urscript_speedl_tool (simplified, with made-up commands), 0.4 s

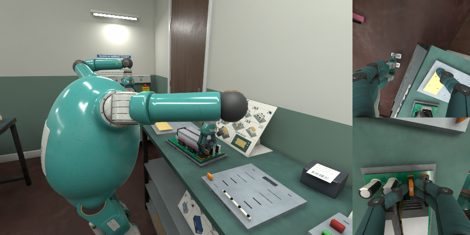R 161 424 784, -5 100 -3, -83 -6 -56, 10, tips 0 -14 145, 12 14 147, -12 14 146. L -327 262 1216, -1 100 0, 73 1 68, 105, tips 0 62 145, 12 -61 147, -12 -61 147. Base. Camera 482, 1 31 95, 100 -2 0

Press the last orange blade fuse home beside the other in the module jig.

right: speedl(in_tool([0.031, 0.029, -0.050, 0.01, 0.00, 0.03]), a=5)
right: rq_move(231)
right: set_thumb([0.000, 0.000, 0.000])
right: set_index([0.000, 0.000, 0.000])
right: set_middle([0.000, 0.000, 0.000])
left: speedl(in_tool([0.000, 0.000, 0.000, 0.00, 0.00, 0.00]), a=5)
left: rq_move(41)
left: set_thumb([0.000, 0.000, 0.000])
left: set_index([0.000, 0.000, 0.000])
left: set_middle([0.000, 0.000, 0.000])
set_base([0.000, 0.000, 0.000])
